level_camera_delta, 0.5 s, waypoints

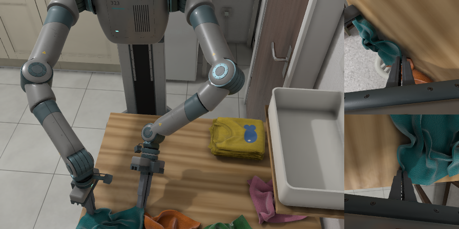R -304 1170 609, -3 99 -10, -27 -10 -96, 3. L -121 1151 619, -17 57 -80, 66 67 34, 4. Base. Camera 1184, -1 74 68, 100 1 0

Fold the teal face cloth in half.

R506458510498498501499 L500462502516490510502 B500500500
